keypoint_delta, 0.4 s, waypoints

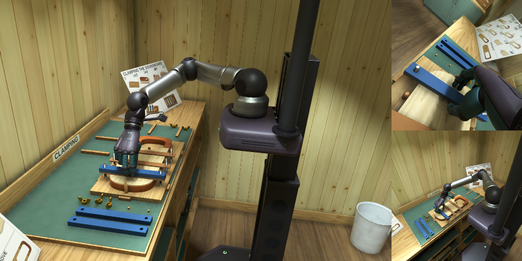R -196 560 909, -1 100 -1, -14 -1 -99, 37, tips 15 21 124, 24 73 126, 7 73 126, -10 40 65, -21 39 58. Base. Camera 647, 2 41 91, 100 -5 0

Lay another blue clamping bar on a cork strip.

R498490487499499494501499507t501502500i500497499m500498499r500500501l500500502
